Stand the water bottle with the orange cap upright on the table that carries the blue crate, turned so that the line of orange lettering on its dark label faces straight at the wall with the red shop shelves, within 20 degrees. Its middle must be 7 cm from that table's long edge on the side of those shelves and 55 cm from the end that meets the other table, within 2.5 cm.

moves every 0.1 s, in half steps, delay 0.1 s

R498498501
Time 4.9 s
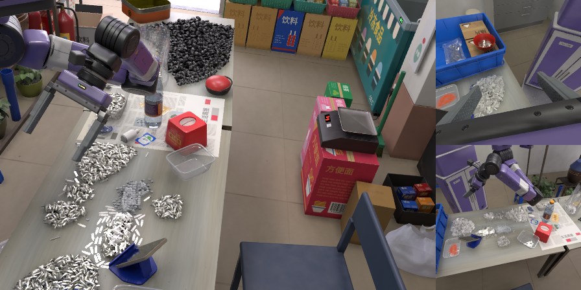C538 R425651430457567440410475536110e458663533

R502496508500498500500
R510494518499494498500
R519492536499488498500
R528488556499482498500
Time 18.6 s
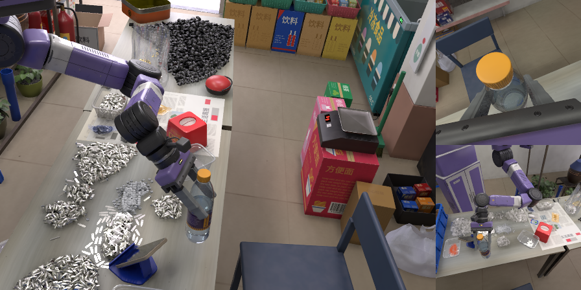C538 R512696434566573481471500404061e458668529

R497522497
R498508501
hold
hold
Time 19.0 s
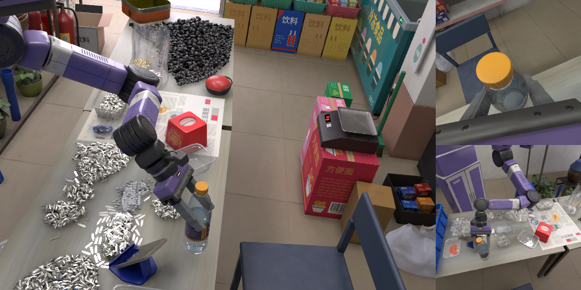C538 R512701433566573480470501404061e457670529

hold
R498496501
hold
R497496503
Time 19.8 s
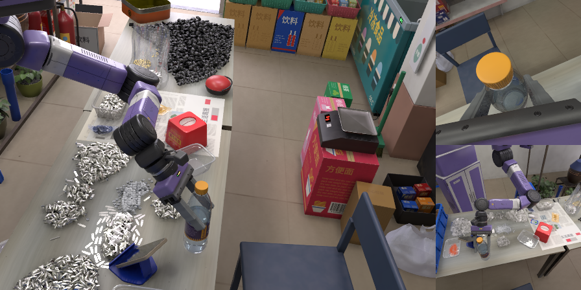C538 R511701433565573480471501404061e457670529

R498498501
R498504501498498501500
R498506501
R497506499
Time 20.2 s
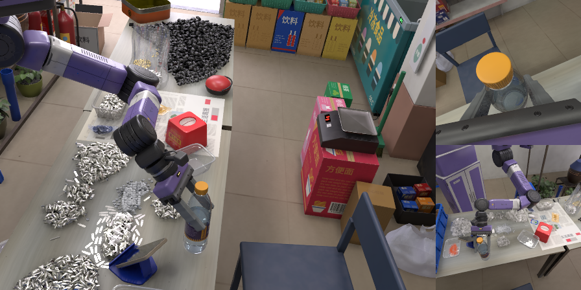C538 R511702433565573480471500404061e456671529

R497508499
R498508501
R498506501
R498496501
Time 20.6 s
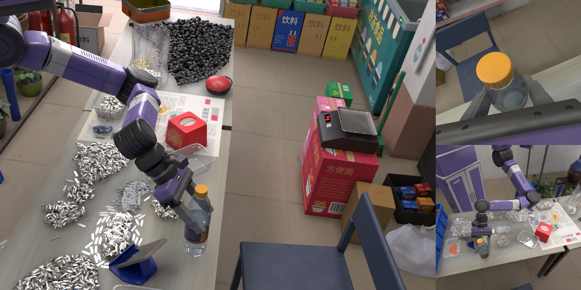C538 R511704433566573480471499404061e456672529

hold
hold
hold
hold
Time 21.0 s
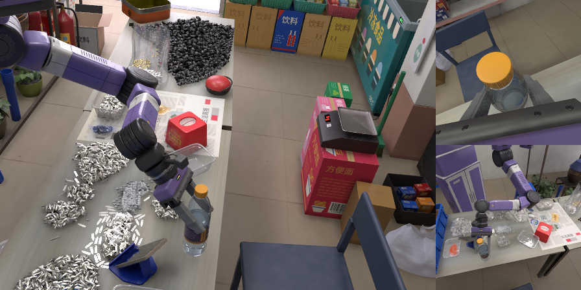C538 R511704433565573480471500404061e456671529

hold
R498498501500500500540
R498498501500500500540
R498498501500500500540
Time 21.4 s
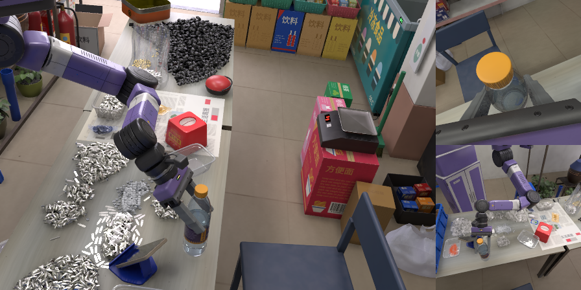C538 R511704433565573480471500404062e456671529

R500498500500500500539
hold
hold
R498496501
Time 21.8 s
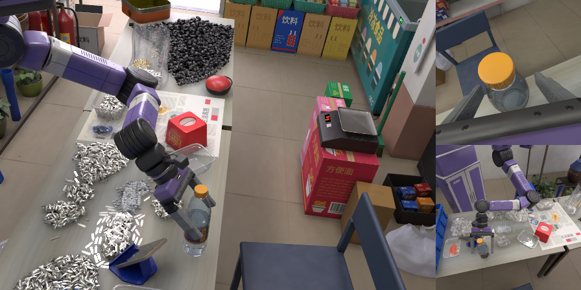C538 R512704433565573480471500404110e456671529

hold
R496494501
R488486502
R478474505
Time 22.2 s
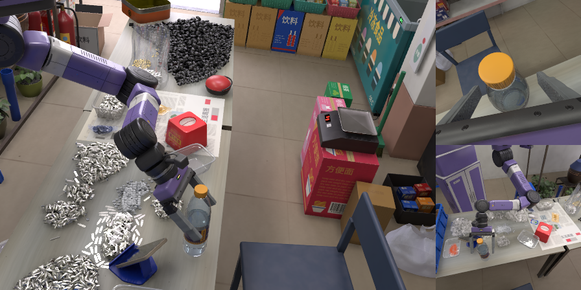C538 R511703433565573480471500404110e456671529

R468458510
R458444513e517456514
R450430513e529422514
R448422514e533400513
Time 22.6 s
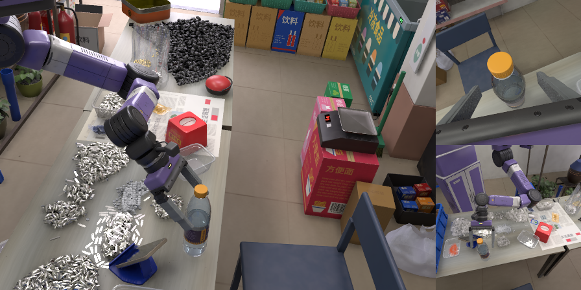C538 R503694435566573480471500404110e459662532

R452422513e530390516
R460430512e522394510
R468442510e514416504
R477454507e507448502
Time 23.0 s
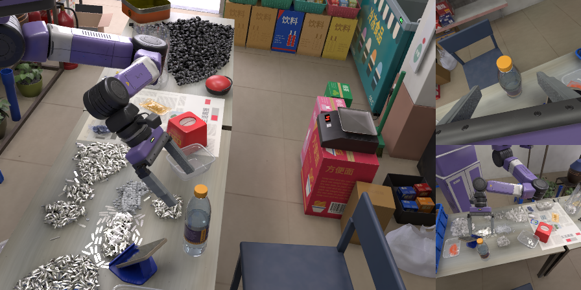C538 R494678438566573480471500404110e464641535

R484468503
R490480501
hold
hold
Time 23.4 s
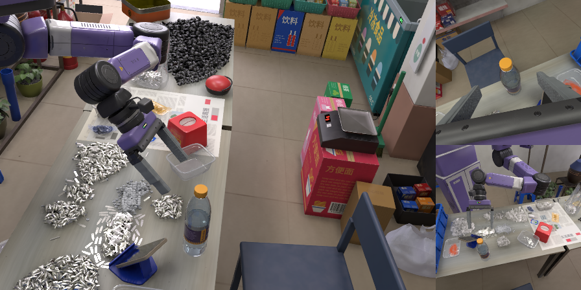C538 R491672439565573480471500404110e465637534

hold
hold
hold
hold
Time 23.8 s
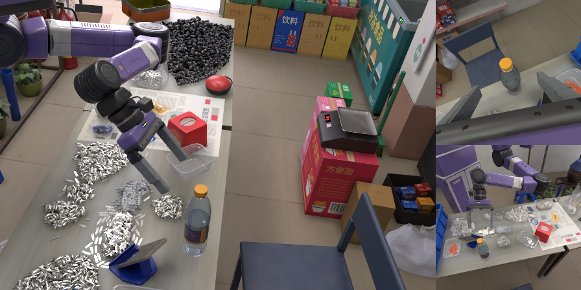C538 R491672439565573480471500404110e465637534

R498496501
hold
hold
hold
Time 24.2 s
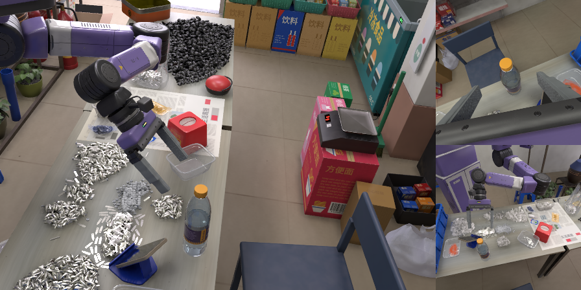C538 R491672439565573480471500404110e465637534

done
